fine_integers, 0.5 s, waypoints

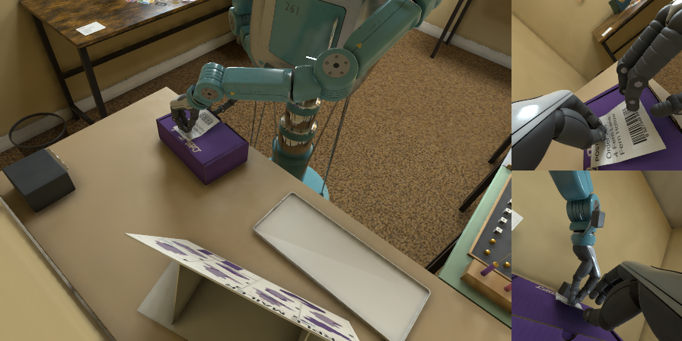R 340 -146 117, 75 -23 -62, 48 -45 75, 17, tips 15 30 124, 21 62 125, 4 63 125. L 426 -167 92, -1 5 -100, -9 99 5, 0, tips 13 -45 123, 20 -50 124, 5 -48 124. Base. Camera 976 357 790, -58 -30 -76, -54 84 8
34026,-14590,11682,20985,11107,8188,1715,1498,3047,12404,2069,6241,12505,436,6283,12492,42631,-16743,9237,1385,-31341,-745,0,1329,-4466,12344,1958,-5020,12411,474,-4800,12393,0,0,0

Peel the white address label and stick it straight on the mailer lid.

34206,-14908,11651,21006,11112,8180,1742,1480,3055,12407,2066,6249,12504,439,6292,12489,42684,-16605,8237,1396,-31335,-811,0,1854,-7229,10926,1974,-3409,11614,490,-4131,12018,1,2,2
